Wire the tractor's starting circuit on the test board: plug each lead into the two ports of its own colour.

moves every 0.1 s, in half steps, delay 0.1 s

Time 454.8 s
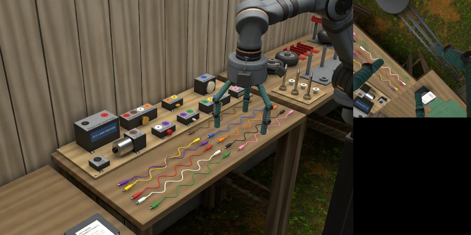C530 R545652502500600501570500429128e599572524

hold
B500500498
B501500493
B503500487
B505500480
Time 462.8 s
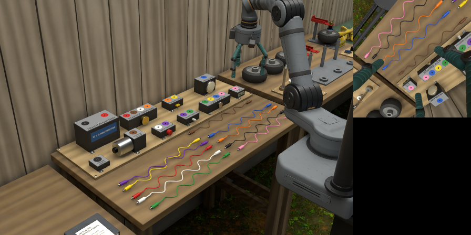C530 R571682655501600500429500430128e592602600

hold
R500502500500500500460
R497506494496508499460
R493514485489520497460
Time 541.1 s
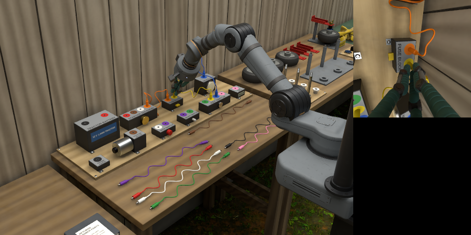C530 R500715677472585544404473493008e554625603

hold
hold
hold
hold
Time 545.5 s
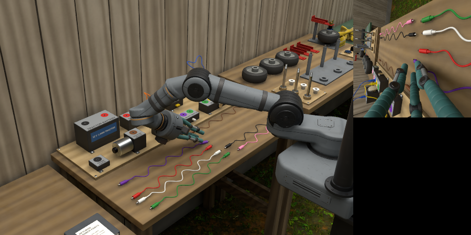C530 R523725600572556542520542411021e517650558

R504518501500506500500
R503514500
R500510500
R500506500
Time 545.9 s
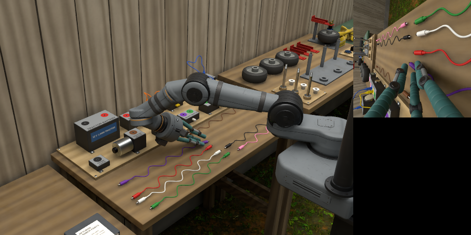C530 R524729600575556536513541410021e517654561

hold
hold
R499508501
R499510501500500500490
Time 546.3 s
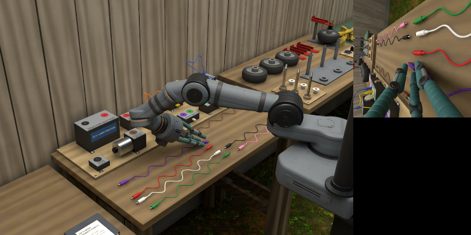C530 R524729600575556537513542410021e517655561

R499510501500500500490
R499510501499498501490
R497508506499498501485
hold
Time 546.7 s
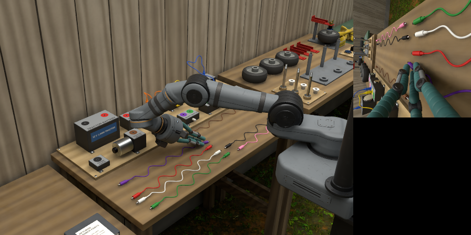C530 R525730599575556537514541410011e516655560

hold
hold
hold
hold
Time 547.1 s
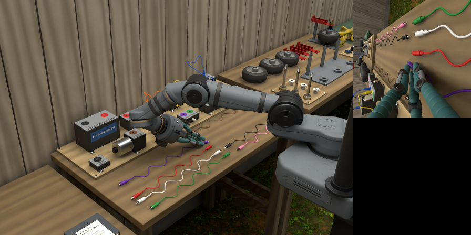C530 R524730599575556536513541410009e516656560

hold
R500494503
R500482503500500503500
R500468503503504508500
R504456504503510517500
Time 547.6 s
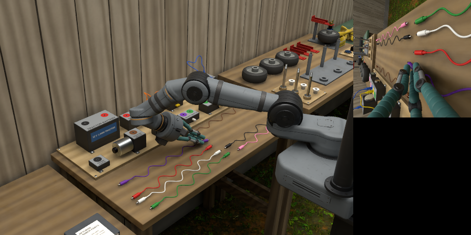C530 R524727600574557536512542410009e517653561

R514446511503518528500
R527440521505524538500
R544444529508528544500
R558456535508528547500
